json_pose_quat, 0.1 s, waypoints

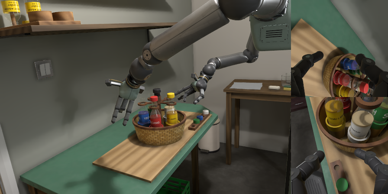R 439 -10 177, 33 72 -61, 91 -41 0, 54, tips 0 -37 145, 23 103 129, 0 35 146, -23 102 129. L 612 437 303, 67 -38 -64, 22 -71 66, 58, tips 0 38 145, 23 -101 131, 0 -37 147, -23 -102 129. Camera 106 1218 564, 43 -86 -26, -90 -42 -9
{"right": {"position": [0.439, -0.010, 0.177], "rotation": [0.239, -0.752, -0.489, -0.372], "gripper": 0.054, "thumb": [0.000, -0.037, 0.145], "index": [0.023, 0.103, 0.129], "middle": [0.000, 0.035, 0.146], "ring": [-0.023, 0.102, 0.129]}, "left": {"position": [0.612, 0.437, 0.303], "rotation": [0.299, 0.875, 0.232, 0.303], "gripper": 0.058, "thumb": [0.000, 0.038, 0.145], "index": [0.023, -0.101, 0.131], "middle": [0.000, -0.037, 0.147], "ring": [-0.023, -0.102, 0.129]}}

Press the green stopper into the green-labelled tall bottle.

{"right": {"position": [0.409, -0.060, 0.096], "rotation": [0.221, -0.778, -0.433, -0.397], "gripper": 0.055, "thumb": [0.000, -0.038, 0.145], "index": [0.023, 0.102, 0.129], "middle": [0.000, 0.036, 0.146]}, "left": {"position": [0.613, 0.436, 0.303], "rotation": [0.295, 0.877, 0.236, 0.299], "gripper": 0.059, "thumb": [0.000, 0.039, 0.145], "index": [0.023, -0.103, 0.128], "middle": [0.000, -0.038, 0.147], "ring": [-0.023, -0.102, 0.130]}}
